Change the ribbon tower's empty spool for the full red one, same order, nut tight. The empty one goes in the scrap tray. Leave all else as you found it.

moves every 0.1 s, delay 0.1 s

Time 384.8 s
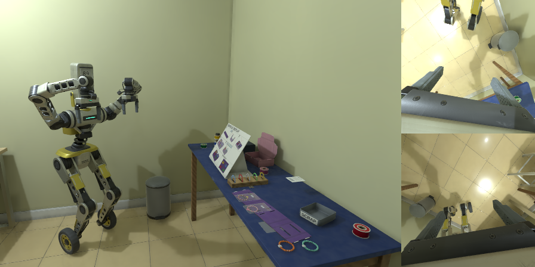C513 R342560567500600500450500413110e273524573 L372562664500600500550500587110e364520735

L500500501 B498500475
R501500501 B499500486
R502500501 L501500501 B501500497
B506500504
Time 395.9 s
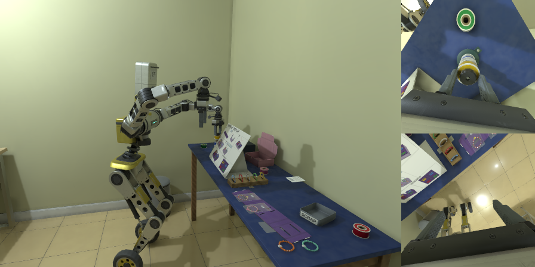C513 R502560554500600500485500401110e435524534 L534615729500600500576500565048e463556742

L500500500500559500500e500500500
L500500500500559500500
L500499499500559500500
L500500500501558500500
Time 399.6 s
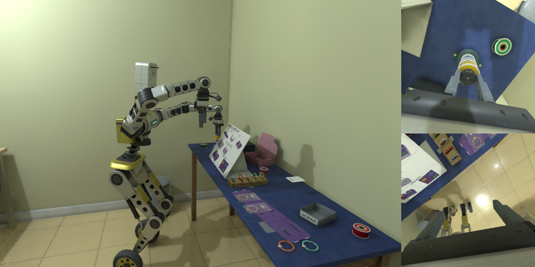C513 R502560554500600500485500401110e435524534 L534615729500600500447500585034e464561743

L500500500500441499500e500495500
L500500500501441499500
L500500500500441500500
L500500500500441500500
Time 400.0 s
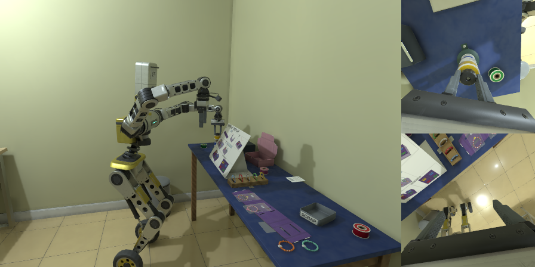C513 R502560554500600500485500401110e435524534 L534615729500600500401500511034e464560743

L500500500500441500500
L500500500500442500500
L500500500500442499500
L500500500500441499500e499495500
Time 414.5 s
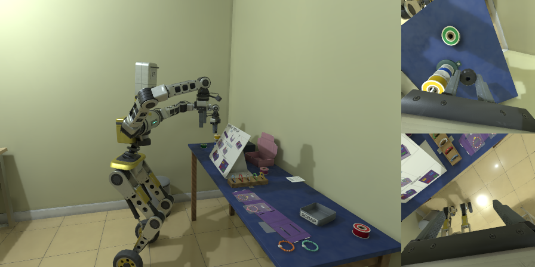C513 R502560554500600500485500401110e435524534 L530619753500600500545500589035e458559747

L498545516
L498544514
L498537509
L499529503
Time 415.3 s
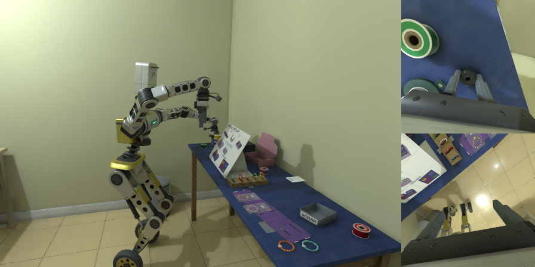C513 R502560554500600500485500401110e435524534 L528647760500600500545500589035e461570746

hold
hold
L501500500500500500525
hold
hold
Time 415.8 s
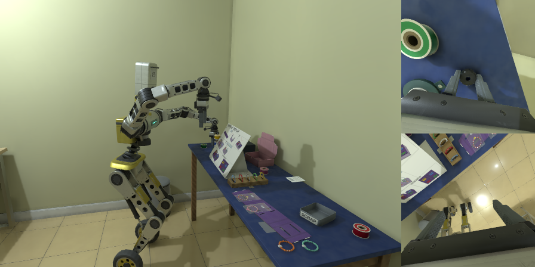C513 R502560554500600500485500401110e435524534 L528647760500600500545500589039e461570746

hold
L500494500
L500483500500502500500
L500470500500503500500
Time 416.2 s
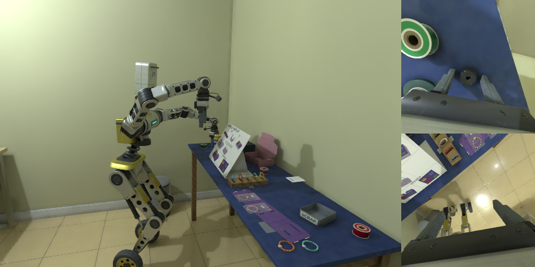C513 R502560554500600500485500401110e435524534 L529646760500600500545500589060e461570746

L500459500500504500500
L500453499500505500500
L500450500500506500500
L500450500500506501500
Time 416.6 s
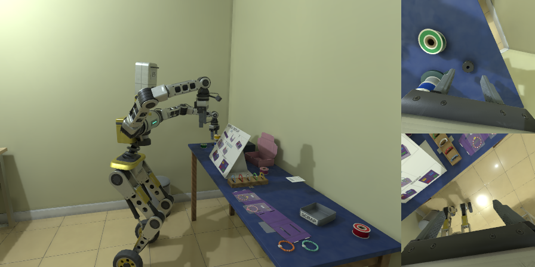C513 R502560554500600500485500401110e435524534 L529629760500600500550500586060e458564748

L500450499500505501500e500480495
L502458489500506500500
L504471472500506500500
L507485459500506501500
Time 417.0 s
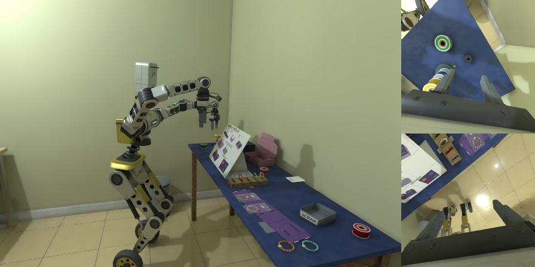C513 R502560554500600500485500401110e435524534 L529608758500600500558500582060e457556747

L508495453500506500500
L507503451500506500500
L507509453500506500500
L506521464500506500500
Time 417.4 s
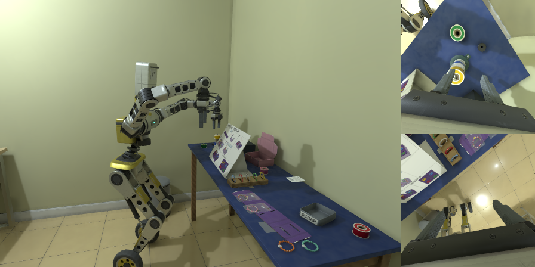C513 R502560554500600500485500401110e435524534 L532605739500600501565499576060e461554744

L503535482499505500500
L500539496499505500500
L500531501500504500500
L500519500500502500500
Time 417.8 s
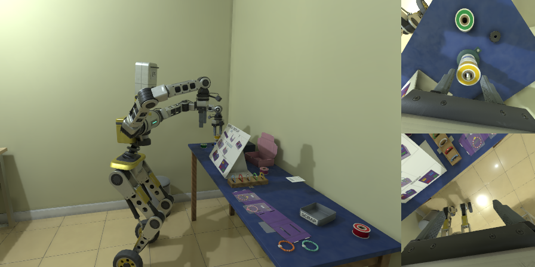C513 R502560554500600500485500401110e435524534 L534618729500600500571500570060e464557742

L500508500
hold
hold
hold
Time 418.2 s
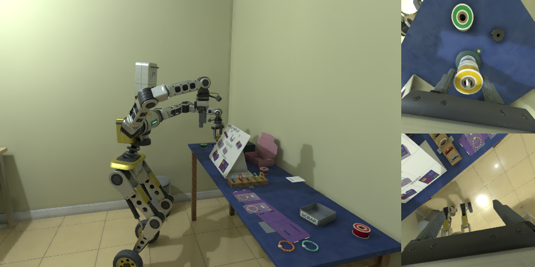C513 R502560554500600500485500401110e435524534 L534623729500600500573500569060e464559742

L500500500500500500491
hold
hold
hold
L500494500
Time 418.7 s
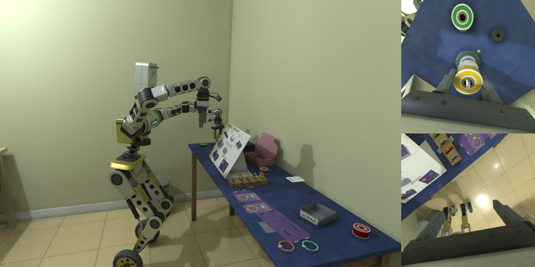C513 R502560554500600500485500401110e435524534 L534623729500600500573500569055e464559742

L500483500
L500469499500501500500e498486498
L499457499500504500500
L489455496500506500500
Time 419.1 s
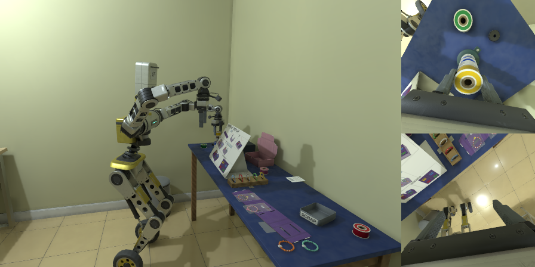C513 R502560554500600500485500401110e435524534 L534613729500600500574500568055e463556742

L474461491500507500500
L462477487500507501500
L459500486500507501500
L464523488499507501500
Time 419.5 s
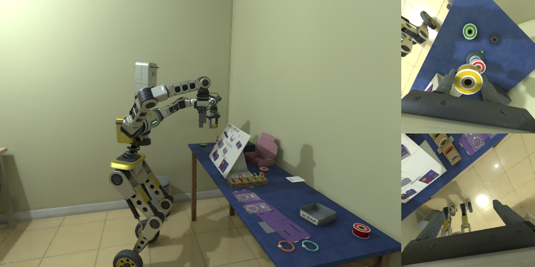C513 R501560554500600500485500401110e435524534 L522599724501600501580499560055e456552747

L472540491499507501500
L479550493500507501500
L481552493500506500500
L481551493499506500500
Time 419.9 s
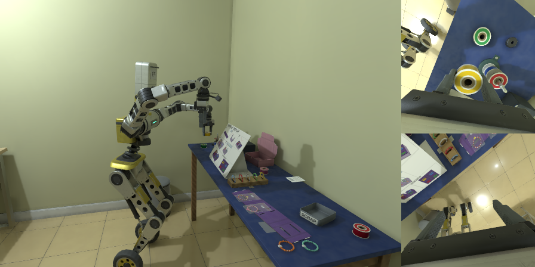C513 R502560554500600500485500401110e435524534 L511617720500600501586500551055e448559753

L481550494499506500500
L485546495500506500500
L492539497500506500500
L497530498500505500500
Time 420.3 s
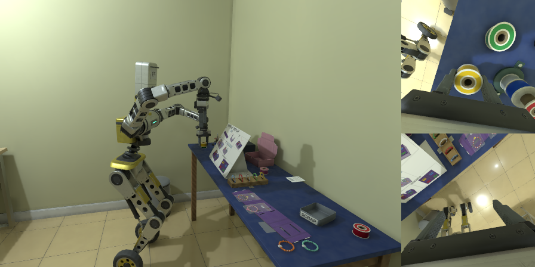C513 R502560554500600500485500401110e435524534 L504639717499600500590500543055e445566756

L499521500
L500512500
L500505500
hold
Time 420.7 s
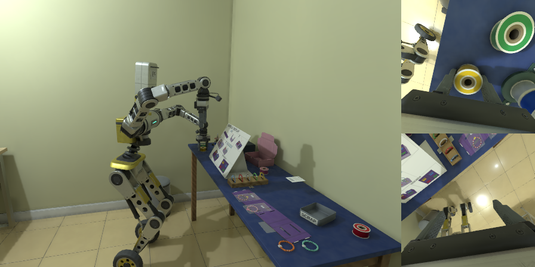C513 R502560554500600500485500401110e435524534 L504647717500600501592500540055e447568755

hold
L500499500499500500523
hold
hold
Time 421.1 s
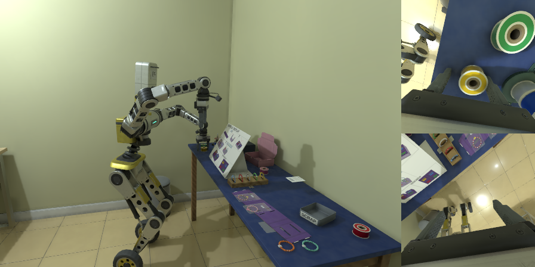C513 R502560554500600500485500401110e435524534 L503647717500600500592500540078e447568755

hold
L500498500
L500490500
L501479500
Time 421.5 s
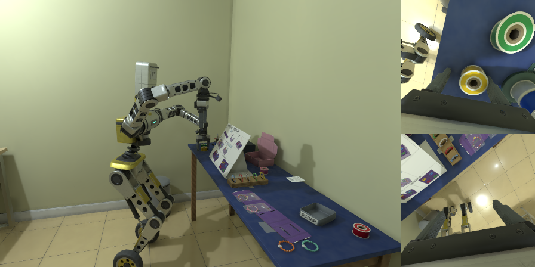C513 R502560554500600500485500401110e435524534 L503646717500600500592501540078e447568755

L503465501
L505455502
L511452504
L517452506
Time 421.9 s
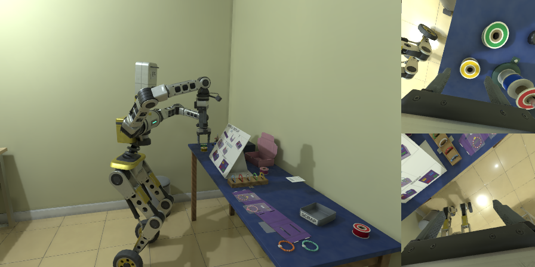C513 R502560554500600500485500401110e435524534 L505629718500600499592500540078e445566756

L520451507501500500500
L521452507
L524454508
L529461509
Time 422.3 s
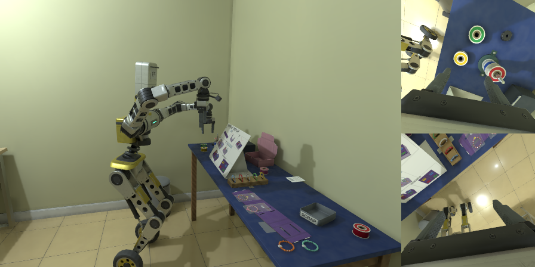C513 R502560554500600500485500401110e435524534 L514608721500600500592500540078e449561753

L536482512
L541506515
L535529513
L524543508
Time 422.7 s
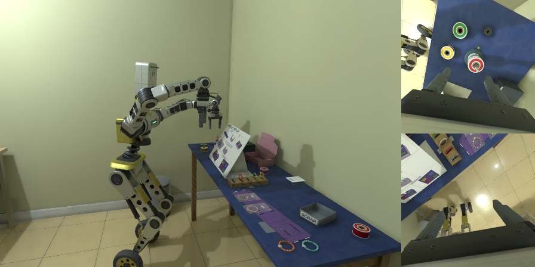C513 R502560554500600500485500401110e435524534 L530603727500600500592500540078e459556746

L512550505e509512495
L504550502
L500542500
L499530500
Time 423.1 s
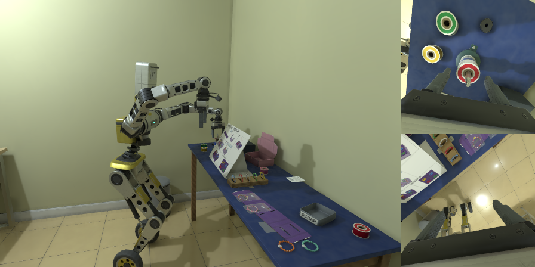C513 R502560554500600500485500401110e435524534 L534624729500600500592500540078e464561742

L499516501
hold
L500500500
hold
L500500500500500500474
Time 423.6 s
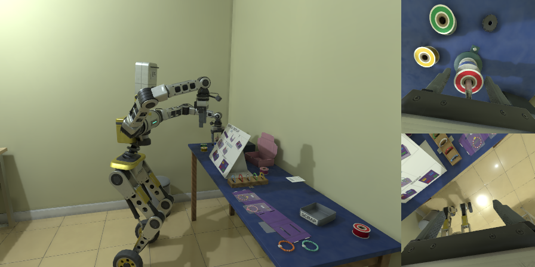C513 R502560554500600500485500401110e435524534 L534630729500600500592500540078e464564743

L500500500
hold
hold
L500498500
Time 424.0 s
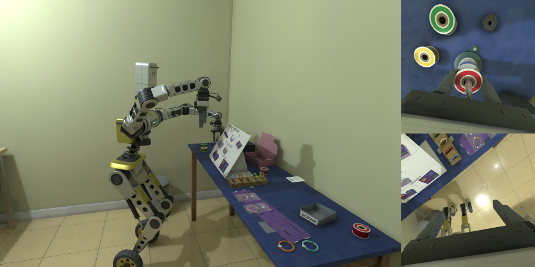C513 R502560554500600500485500401110e435524534 L534630729500600500592500540054e464564743

L500489500
L500476500
L500462500
L499453499
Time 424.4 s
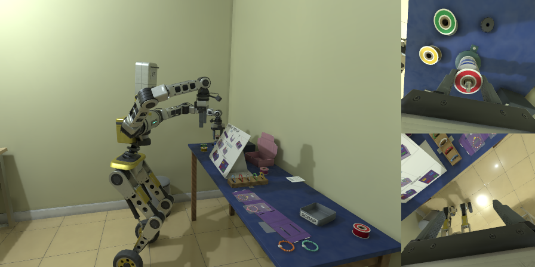C513 R502560554500600500485500401110e435524534 L534622729500600500592500540054e464562743

L496449496
L491450491
L482456483
L475462475
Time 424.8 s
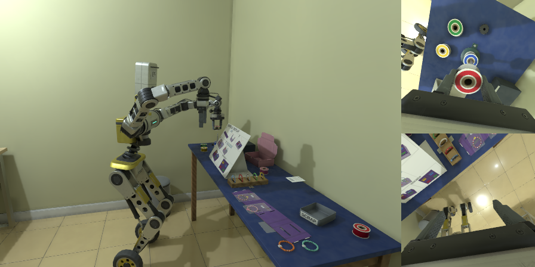C513 R502560554500600500485500401110e435524534 L531600726500600500592500540054e462556743

L471465472e488486505
L470466471
L470466471
L472467473499500501500
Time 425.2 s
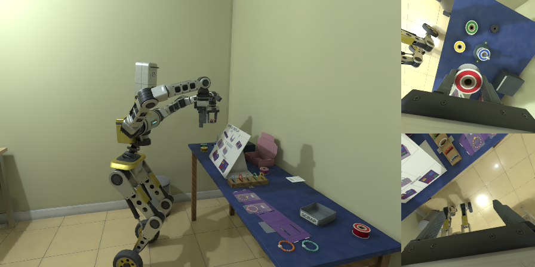C513 R502560554500600500485500401110e435524534 L519585713501600501592499539053e457550745

L477473477e494483497
L483480482e493481496
L490489490e496488497
hold
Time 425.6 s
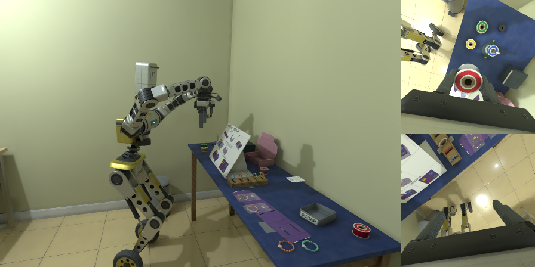C513 R501560554500600500485500401110e435524534 L510574704500600500592500539054e455543744

hold
hold
hold
B502500496
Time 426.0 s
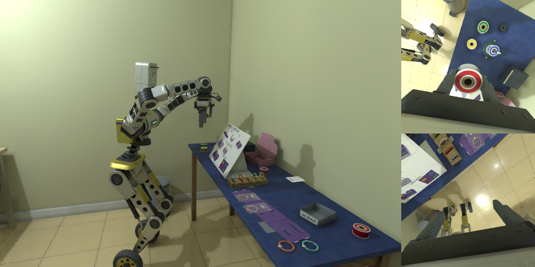C513 R502560554500600500485500401110e435524534 L510574704500600500592500539054e454542744

B505500489
B510500481
B514500474
L501500499 B518499467
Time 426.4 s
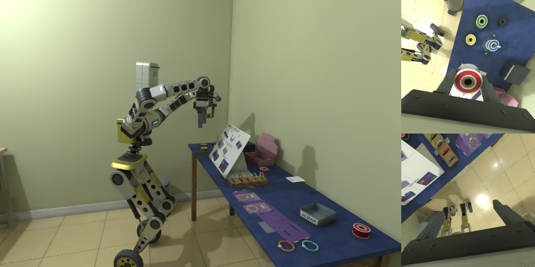C513 R501560549500600500481500402110e434524533 L516574699500600500593500536054e460542741

R500500499 B522499460
B525499453
L501501499 B528499446
B531498441
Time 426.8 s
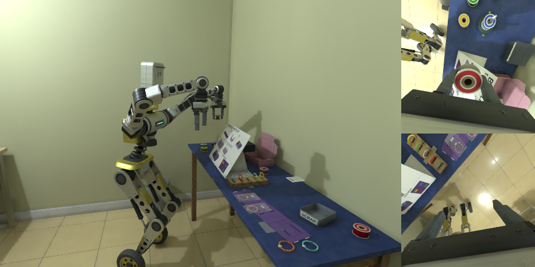C513 R499560533500600500469500405110e430524527 L533574680500600500597500523054e481542730

R499501499 L500500499 B534498436
B536498432
B538497428
B540497424
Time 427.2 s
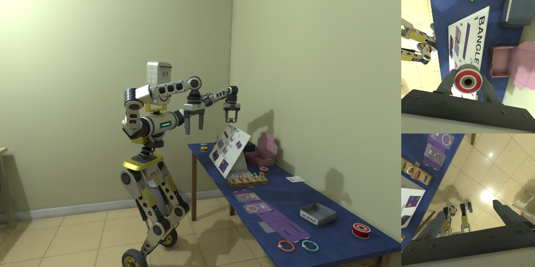C513 R490560510500600500450500413110e422524518 L554574647500600500600500503054e513542708

L500500499 B542497421
L500500499 B543497420
B543497419
B543497418
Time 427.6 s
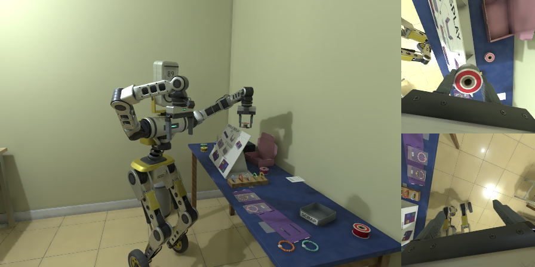C513 R475560485500600500431500428110e411524509 L570574602500600500598500479054e544542672

B543497418
B543496419
B542497421
B540497424
